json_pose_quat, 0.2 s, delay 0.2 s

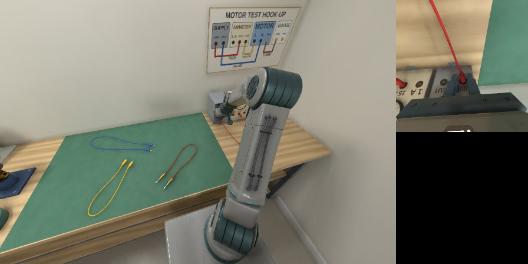R 626 -210 64, 49 -1 -87, 2 100 0, 24. Base. Camera 2 126 610, 69 -21 -70, -29 -96 0
{"arm": {"position": [0.626, -0.210, 0.064], "rotation": [0.253, 0.007, 0.967, -0.004], "gripper": 0.024}, "base": [0.000, 0.000, 0.000]}

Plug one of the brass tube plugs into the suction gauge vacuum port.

{"arm": {"position": [0.598, -0.204, 0.094], "rotation": [0.252, -0.006, 0.968, -0.001]}}
